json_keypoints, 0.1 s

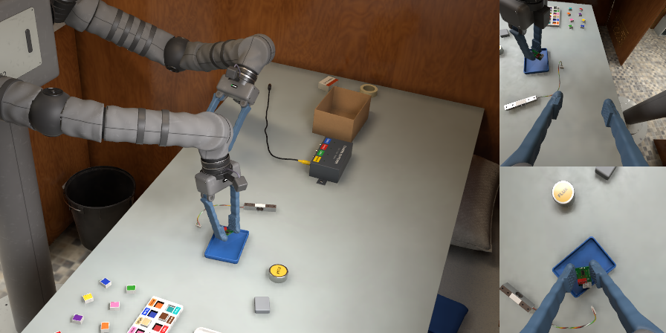R 746 -42 48, 22 -6 -97, -29 -96 -1, 23. L 589 158 134, -7 -72 -70, -99 10 0, 70. Camera 1343 -1117 1113, -37 72 -58, 88 48 4
{"right": {"points": [719.3, -35.3, 165.3, 751.8, -21.5, 48.6, 739.5, -62.9, 48.2]}, "left": {"points": [598.0, 243.3, 217.6, 544.4, 162.1, 134.1, 634.4, 152.9, 134.2]}}

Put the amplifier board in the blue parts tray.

{"right": {"points": [719.6, -34.6, 157.7, 752.4, -25.5, 41.4, 743.6, -58.0, 41.3]}, "left": {"points": [598.6, 243.1, 217.5, 544.6, 162.1, 134.0, 634.6, 152.7, 134.0]}}
